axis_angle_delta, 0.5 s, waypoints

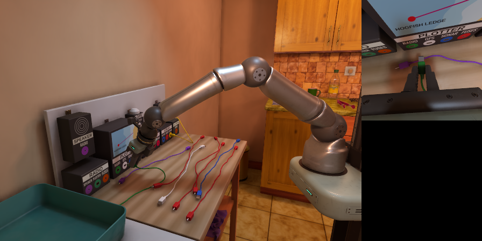R 778 39 66, 44 -24 -87, -48 -88 1, 14. Base. Camera 569 856 454, 3 -96 -26, -100 -3 -1

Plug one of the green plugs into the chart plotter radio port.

position: 1.8 0.7 -2.3; rotation: 0.07 0.00 1.00 6.0; gripper: 0.0
base: 0.0 0.0 0.0
